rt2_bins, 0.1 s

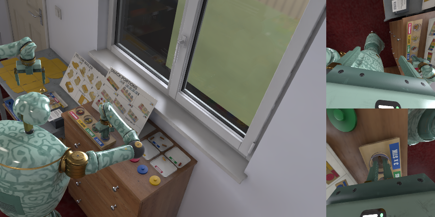R 458 -197 996, -1 0 -100, -89 46 1, 15. L 339 175 1331, 0 0 -100, 61 -79 0, 110. Base. Camera -742 -743 2404, 74 15 -65, 32 -93 16

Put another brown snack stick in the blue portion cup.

0 129 123 140 124 126 133 221 128 128 128 128 128 128 0 128 128 128
